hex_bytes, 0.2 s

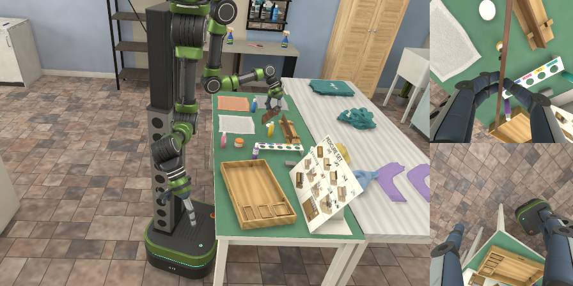R -72 791 749, 0 100 0, -71 0 71, 126, tips 0 -75 146, 12 74 147, -12 74 147. L 404 833 1639, 0 100 0, 79 0 -61, 0, tips 0 9 144, 12 -8 146, -12 -8 146. Base. Camera 1866, 4 56 83, 100 -7 0

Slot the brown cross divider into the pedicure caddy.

7FB7FD7FF800800800000800800800800800800800800800804804803800800800FF780080080080080080080080080097B69195D
